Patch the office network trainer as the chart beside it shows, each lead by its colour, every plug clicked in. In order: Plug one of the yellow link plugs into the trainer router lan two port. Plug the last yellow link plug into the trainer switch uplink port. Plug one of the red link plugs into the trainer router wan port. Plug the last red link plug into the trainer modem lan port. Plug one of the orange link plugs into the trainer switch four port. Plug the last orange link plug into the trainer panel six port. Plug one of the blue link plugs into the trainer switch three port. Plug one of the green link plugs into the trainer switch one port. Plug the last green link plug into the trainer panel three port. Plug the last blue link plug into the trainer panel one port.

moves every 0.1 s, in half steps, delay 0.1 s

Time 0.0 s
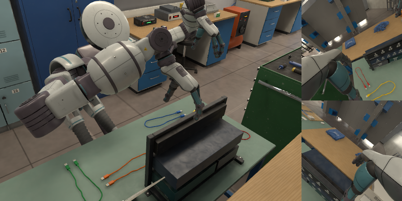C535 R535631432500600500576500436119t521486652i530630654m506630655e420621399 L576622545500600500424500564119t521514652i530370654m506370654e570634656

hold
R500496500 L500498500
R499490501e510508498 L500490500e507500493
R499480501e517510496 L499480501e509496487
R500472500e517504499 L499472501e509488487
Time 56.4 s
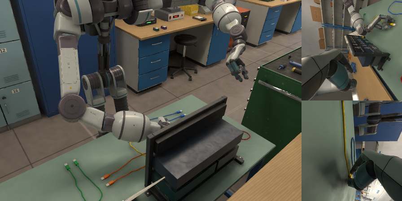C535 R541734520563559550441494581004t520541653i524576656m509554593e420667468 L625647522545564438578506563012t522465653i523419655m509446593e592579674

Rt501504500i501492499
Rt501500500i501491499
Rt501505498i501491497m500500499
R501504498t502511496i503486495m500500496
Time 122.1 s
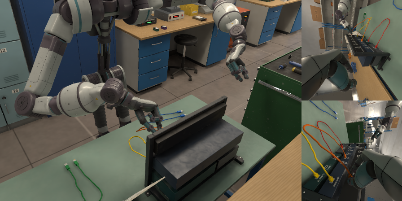C535 R515673445549562438578501563001t520543653i524572656m509555579e367675484 L625647522546564438577506563012t521465653i523419655m509446593e593577673

hold
hold
R503502495
R507502492
R507502492
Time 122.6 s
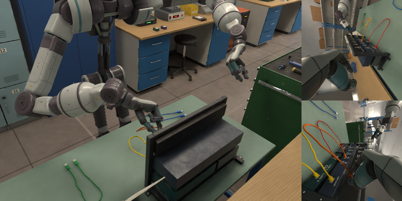C535 R515674444549562438578501563001t520543653i524572656m509555579e368675483 L625647522546564438577506563012t521465653i523419655m509446593e593577673

R506500494
R504500493
R504500493
hold
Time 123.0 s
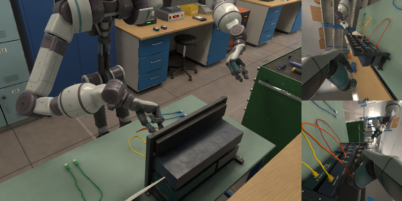C535 R516674443549562438578501563001t520543653i524572656m509555579e369675482 L625647522546564438577506563012t521465653i523419655m509446593e593577673

hold
Rt502510498i502489497
Rt501508498i501491497
R501500498t502510497i502489497
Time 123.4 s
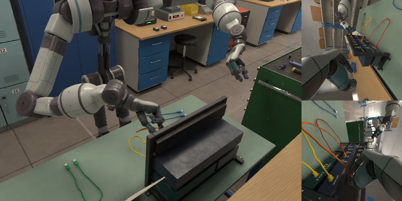C535 R516674443549562438578501563001t520543653i525572656m509555579e369675482 L625647522546564438577506563012t521465653i523419655m509446593e593577673

R502500497t502515495i502484494m500500501
R505500496t503522493i503477492
R506502494t503524492i504474490
R507502492t504527490i505472488m500500499
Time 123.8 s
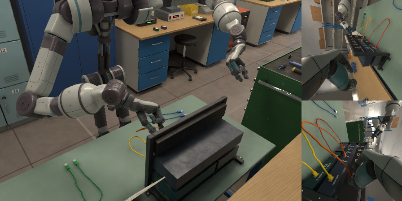C535 R517674443549562438578501563000t520543653i524571656m509555580e369675482 L625647522546564438577506563012t521465653i523419655m509446593e593577673

R509500489t505530488i506470486
R511500486t504530488
R513502482i504471487
R516502481
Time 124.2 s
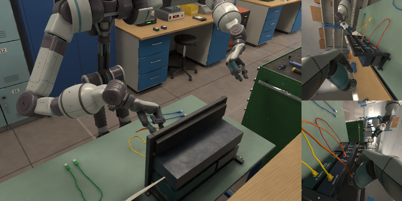C535 R518673441549562439578501563000t521544653i524571655m509555579e370675481 L625646522546564438577506563012t521465653i523419655m509446593e592577673

R514502480
R515504479
R515504479498500499500
hold
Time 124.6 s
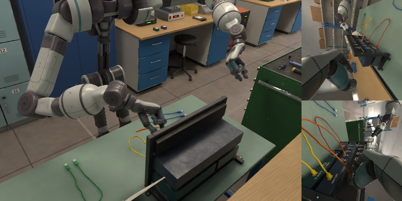C535 R519673440549562439578501563000t522544653i525571655m509555579e371674481 L625646523546564438577506563012t521465653i523419655m509446593e592577674

hold
hold
R506502490
R502502497
